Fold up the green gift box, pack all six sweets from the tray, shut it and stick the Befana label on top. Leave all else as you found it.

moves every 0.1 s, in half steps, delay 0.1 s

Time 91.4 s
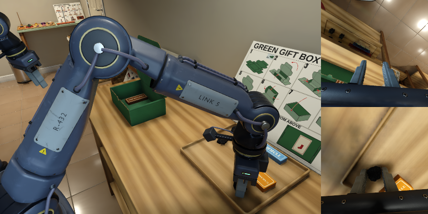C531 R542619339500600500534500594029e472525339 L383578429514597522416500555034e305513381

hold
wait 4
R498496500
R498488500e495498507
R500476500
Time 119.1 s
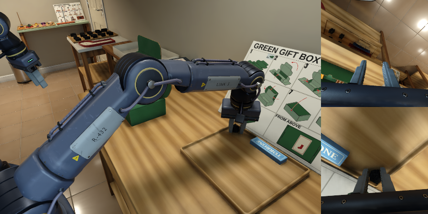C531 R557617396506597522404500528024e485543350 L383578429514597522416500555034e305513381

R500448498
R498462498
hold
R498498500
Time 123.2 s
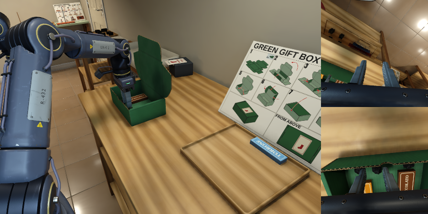C531 R459607438501600501454500589035e426526369 L382579429514597522416500555034e305513381

R579448408499534492500
R586468401498540489500e504468452
R590478400498544489500e503476462
R597488399498548487500
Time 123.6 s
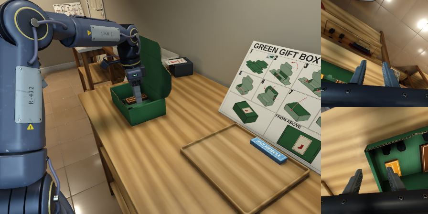C531 R474595420507600499476502597052e428517357 L382579429514597522416500555034e305513381

R598496403498548487500
R605502407496552485500
R605508419496552485500
R612512428498554486500
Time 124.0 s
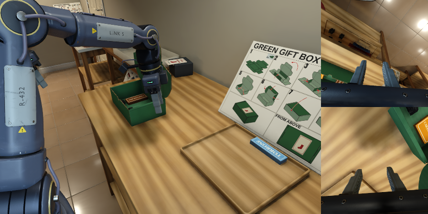C531 R495594400515599494513504599052e431514353 L382579429514597522416500555034e305513381

R617516435498554486500
R624518442498554486500
R626520453498550486500
R629520457498548486500e581564550
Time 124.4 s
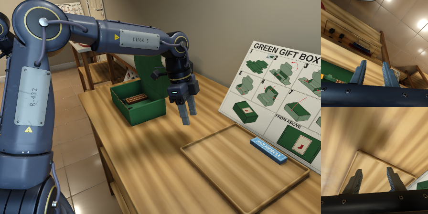C531 R523598385521597484555502584052e445523362 L382579429514597522416500555034e305513381

R624520463500546488500e588572542
R624520463500542488500
R624518461500538490500
R619512458500532490500
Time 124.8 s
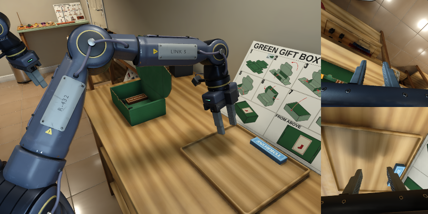C531 R550602376522594475579497561052e466539367 L383579429514597522416500555034e304513381

R611508456499526492500
R570504469501516494500
R529502487
hold
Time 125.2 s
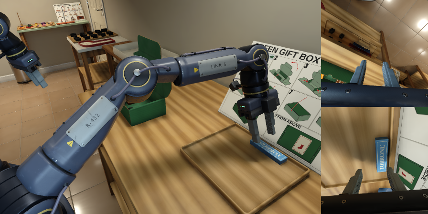C531 R569604369522593471588494547052e481551363 L383578429514597522416500555034e304513381

hold
R497534495523498510500
R495566491542498517500
R496562489532500514500
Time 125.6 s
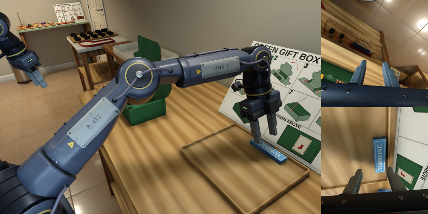C531 R569609368518597481588493547052e483549359 L383579429514597522416500555034e304513381

R496534497
R498514502
R496506499502500500500
R491502494
